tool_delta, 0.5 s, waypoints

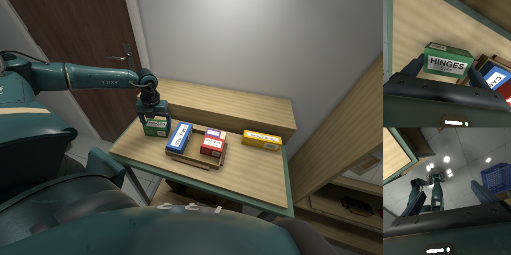R 393 240 -28, 0 100 0, 83 0 -56, 110. L -149 449 452, 0 100 -1, 99 0 -13, 98. Base. Head 34 46. Camera 511, 0 71 70, 100 0 0

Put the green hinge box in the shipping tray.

L495522434500500479489 B500500500 E499500
